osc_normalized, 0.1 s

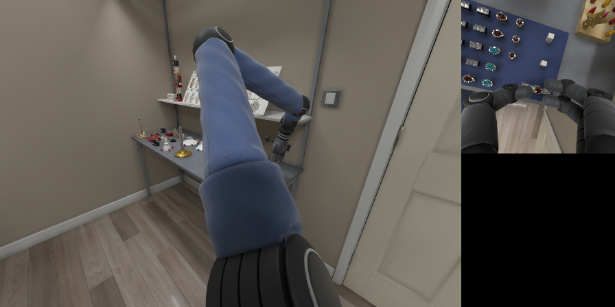R 125 -997 847, 20 -14 -97, -27 -96 9, 18, tips 0 -21 158, 15 19 160, -15 19 160. Base. Head -72 22. Camera 80 -97 1285, 28 -88 -39, -95 -31 0

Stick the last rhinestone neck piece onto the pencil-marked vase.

[-0.008, -0.004, -0.008, -0.006, 0.010, 0.015, 0.76, 0.000, 0.000, 0.000, 0.000, 0.000, 0.000, 0.000, 0.000, 0.000, 0.000, 0.000, 0.000, 0.000, 0.000]
